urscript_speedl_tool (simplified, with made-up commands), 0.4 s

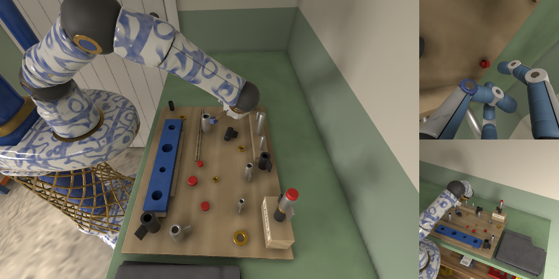R 65 506 574, -2 73 68, -4 -68 73, 34, tips 0 28 103, 19 12 147, -21 12 147. Base. Camera 1402, -3 76 65, 100 4 0

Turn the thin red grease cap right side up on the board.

speedl(in_tool([0.000, 0.006, 0.001, 0.24, 0.00, 0.00]), a=5)
rq_move(193)
set_thumb([0.000, 0.000, 0.000])
set_index([0.000, 0.000, 0.000])
set_middle([0.000, 0.000, 0.000])
set_base([0.000, 0.000, 0.000])
